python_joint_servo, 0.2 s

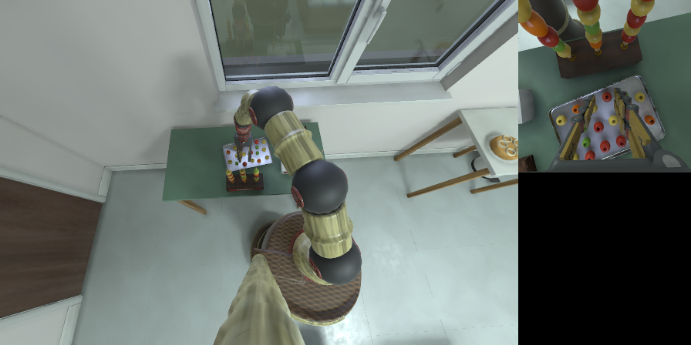R joints -36 47 33 69 12 45 23, 477 372 100, -28 -3 -96, -7 100 -1, 39. Torso joints 378. Base. Camera 33 208 1082, 35 6 -93, 18 -98 0
arm.servo_j([-0.625, 0.816, 0.571, 1.211, 0.202, 0.793, 0.396])
arm.gripper.move(0.039)
torso.move(0.378)
base.move(0.000, 0.000, 0.000)

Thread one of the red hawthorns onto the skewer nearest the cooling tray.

arm.servo_j([-0.630, 0.836, 0.576, 1.199, 0.211, 0.769, 0.396])
